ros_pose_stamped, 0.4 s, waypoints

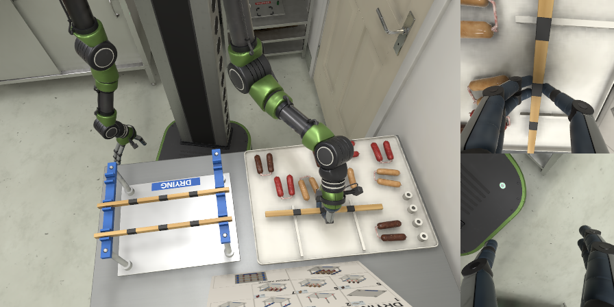R 146 -272 483, 14 -10 -99, 81 -57 17, 126, tips 0 -75 146, 12 74 147, -12 74 147. L 440 539 817, 0 0 -100, 98 21 0, 11, tips 0 14 145, 12 -14 147, -12 -14 146. Base. Camera 845 383 1820, -48 -13 -87, -16 98 -6
right_pose: {position: {x: 0.1457, y: -0.2720, z: 0.4827}, orientation: {x: 0.884, y: 0.459, z: 0.040, w: 0.075}}
right_gripper: {position: 0.1261}
right_thumb: {thumb_x: 0.0000, thumb_y: -0.0749, thumb_z: 0.1456}
right_index: {index_x: 0.0115, index_y: 0.0737, index_z: 0.1467}
right_middle: {middle_x: -0.0115, middle_y: 0.0737, middle_z: 0.1467}
left_pose: {position: {x: 0.4396, y: 0.5389, z: 0.8167}, orientation: {x: -0.629, y: -0.777, z: 0.001, w: 0.002}}
left_gripper: {position: 0.0111}
left_thumb: {thumb_x: 0.0000, thumb_y: 0.0143, thumb_z: 0.1447}
left_index: {index_x: 0.0115, index_y: -0.0139, index_z: 0.1466}
left_middle: {middle_x: -0.0115, middle_y: -0.0138, middle_z: 0.1464}
base: {forward: 0.0000, left: 0.0000, turn_left: 0.000}

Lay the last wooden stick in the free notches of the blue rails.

right_pose: {position: {x: 0.1458, y: -0.2723, z: 0.4825}, orientation: {x: 0.884, y: 0.459, z: 0.040, w: 0.075}}
right_thumb: {thumb_x: 0.0000, thumb_y: -0.0748, thumb_z: 0.1456}
right_index: {index_x: 0.0115, index_y: 0.0736, index_z: 0.1468}
right_middle: {middle_x: -0.0115, middle_y: 0.0736, middle_z: 0.1468}
left_pose: {position: {x: 0.4410, y: 0.4851, z: 0.9102}, orientation: {x: -0.777, y: -0.619, z: 0.068, w: 0.088}}
left_gripper: {position: 0.0000}
left_thumb: {thumb_x: 0.0000, thumb_y: 0.0034, thumb_z: 0.1401}
left_index: {index_x: 0.0115, index_y: -0.0049, index_z: 0.1433}
left_middle: {middle_x: -0.0115, middle_y: -0.0055, middle_z: 0.1435}
base: {forward: 0.0000, left: 0.0001, turn_left: 0.000}
